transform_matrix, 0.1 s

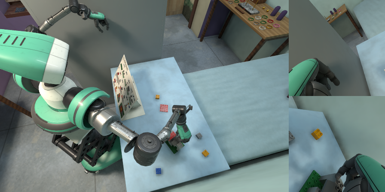R 248 -630 821, -25 11 -96, -39 -92 0, 24, tips 15 20 124, 15 74 125, 7 44 68, -10 41 60, -22 40 55. L 559 146 1151, 11 -4 -99, -86 50 -11, 14, tips 15 -27 124, 15 -67 125, 7 -43 74, -10 -40 66, -21 -39 60. Base. Camera -54 -570 1697, 44 29 -85, 52 -85 -3
right matrix: 0.887 -0.388 -0.249 0.248 -0.373 -0.922 0.106 -0.630 -0.270 -0.001 -0.963 0.821; gripper: 0.024; thumb: 0.015 0.020 0.124; index: 0.015 0.074 0.125; middle: 0.007 0.044 0.068; ring: -0.010 0.041 0.060; little: -0.022 0.040 0.055
left matrix: -0.497 -0.861 0.108 0.559 -0.868 0.496 -0.041 0.146 -0.018 -0.114 -0.993 1.151; gripper: 0.014; thumb: 0.015 -0.027 0.124; index: 0.015 -0.067 0.125; middle: 0.007 -0.043 0.074; ring: -0.010 -0.040 0.066; little: -0.021 -0.039 0.060
base: 0.000 0.000 0.000

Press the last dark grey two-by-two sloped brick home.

right matrix: 0.902 -0.388 -0.192 0.242 -0.380 -0.922 0.078 -0.634 -0.207 0.002 -0.978 0.833; gripper: 0.025; thumb: 0.015 0.019 0.124; middle: 0.007 0.044 0.073; ring: -0.010 0.041 0.063; little: -0.022 0.039 0.057
left thumb: 0.015 -0.026 0.124; middle: 0.006 -0.044 0.074; ring: -0.010 -0.041 0.065; little: -0.021 -0.039 0.059
